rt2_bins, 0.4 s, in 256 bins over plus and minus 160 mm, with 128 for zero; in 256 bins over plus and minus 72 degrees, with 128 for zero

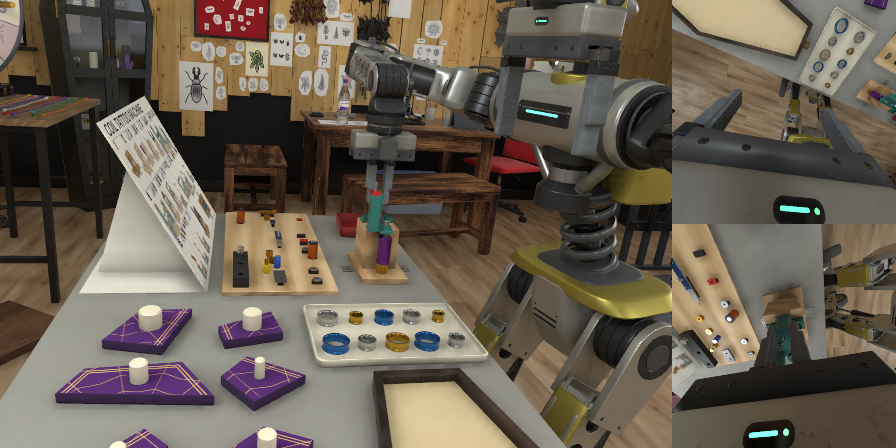R 298 -181 132, 0 0 -100, -98 18 0, 17. L 328 252 319, 0 0 -100, 0 -100 0, 110. Base. Camera 728 706 383, -35 -89 -30, -94 35 7

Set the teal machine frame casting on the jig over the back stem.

0 128 128 128 128 129 128 182 128 128 128 128 128 128 0 128 128 128
